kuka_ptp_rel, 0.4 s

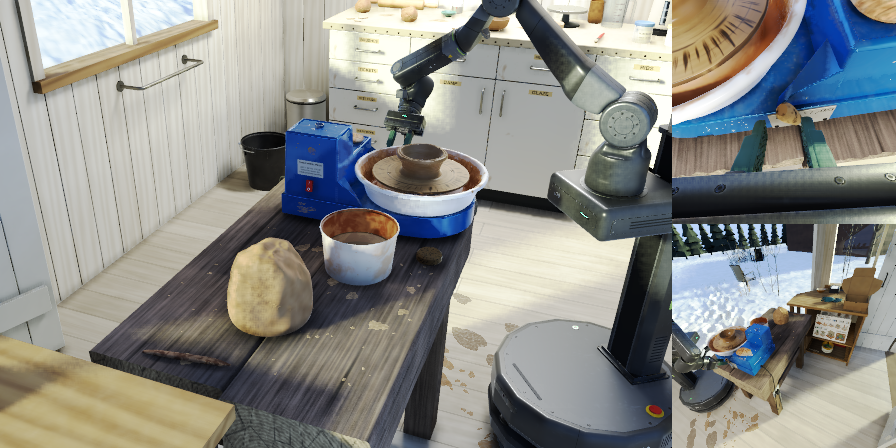R joints 46 60 64 48 71 61, 539 -340 94, 45 54 -71, 77 -64 1, 34. Torso joints 475. Base. Camera 1151 1326 801, -23 -85 -47, -97 25 1

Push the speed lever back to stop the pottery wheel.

PTP_REL {A1 3.46, A2 -4.56, A3 -1.14, A4 -2.33, A5 6.22, A6 1.90}
GRIP(43.1)
